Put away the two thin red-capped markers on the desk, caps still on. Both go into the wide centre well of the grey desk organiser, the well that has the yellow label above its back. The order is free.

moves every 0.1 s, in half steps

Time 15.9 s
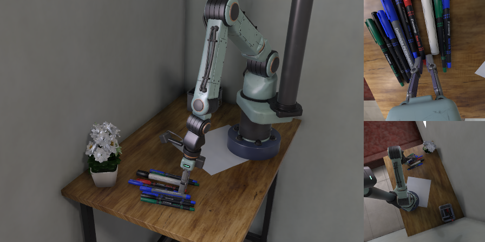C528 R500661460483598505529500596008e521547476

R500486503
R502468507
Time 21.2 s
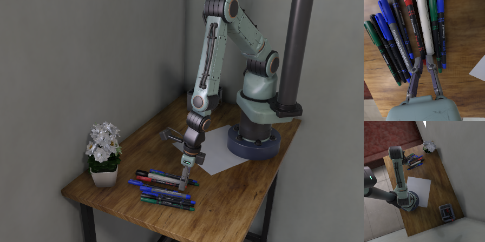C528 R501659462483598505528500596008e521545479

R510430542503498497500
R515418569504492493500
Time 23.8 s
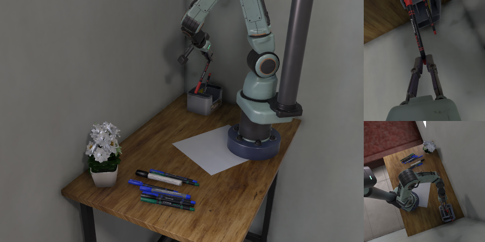C528 R523608579535566566416492553008e534524520

R519498625512478481500
R516512603508486488500
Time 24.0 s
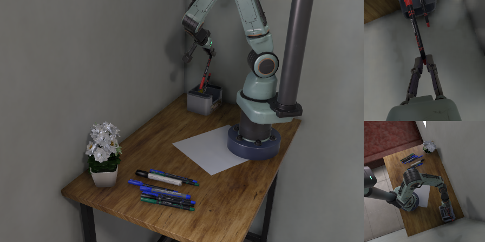C528 R525607590535562570412496547008e530525522

R511522573
R504520542
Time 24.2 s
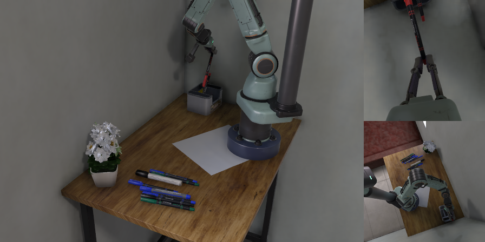C528 R526609597534560572411497545008e526527525

R501512520
R499504507500498500500
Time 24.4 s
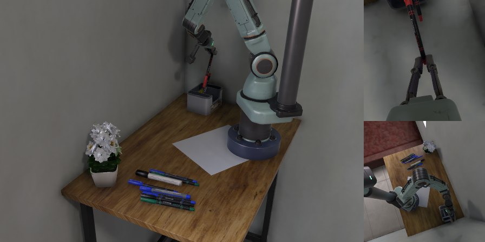C528 R527610599534560573410497544008e524528527

hold
hold
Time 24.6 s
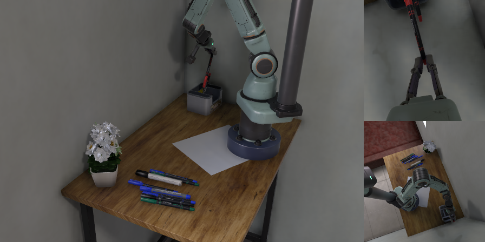C528 R526611600534560573410497544008e524528527

R500518497
R498538496
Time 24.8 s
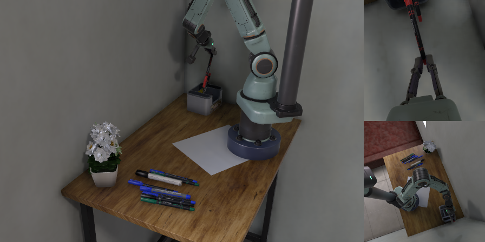C528 R526611600533560573410497544008e524529527

R500564494
R498578493
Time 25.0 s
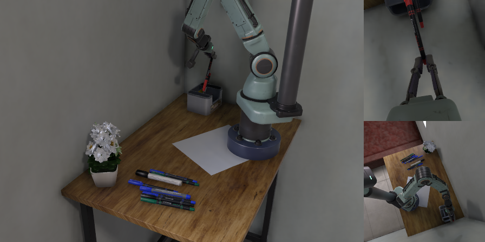C528 R526616599534560573410497544008e519531528

R500580492
R500572492
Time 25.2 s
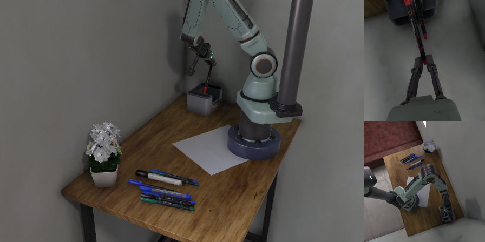C528 R526623599534559573410497544008e513536529

R500556494
R498538496
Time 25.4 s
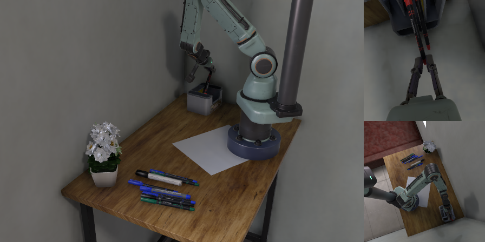C528 R526628598534560573410497544008e508540530

R499520499
R499508499
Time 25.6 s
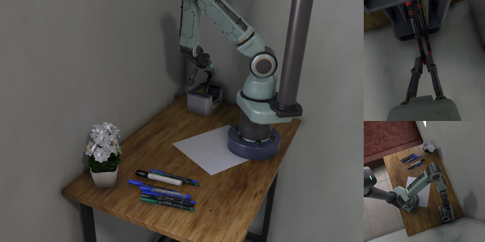C528 R526631598534560573410497544008e506542531

R500502500
hold
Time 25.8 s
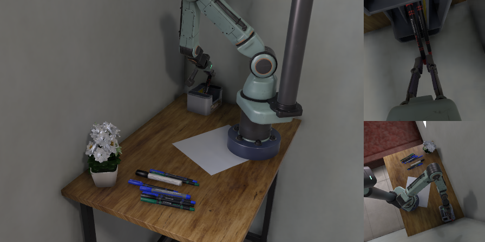C528 R526631598533560573410497544008e506543531

hold
R500500500500500500528
hold
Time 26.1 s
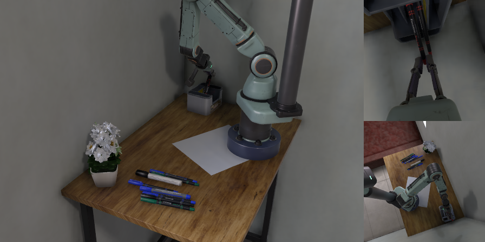C528 R526631598533560573410497544008e506543531

hold
hold
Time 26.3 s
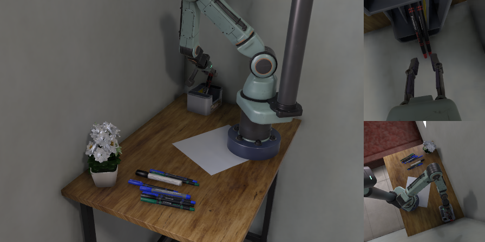C528 R526631598533560573410497544034e506543531

hold
hold
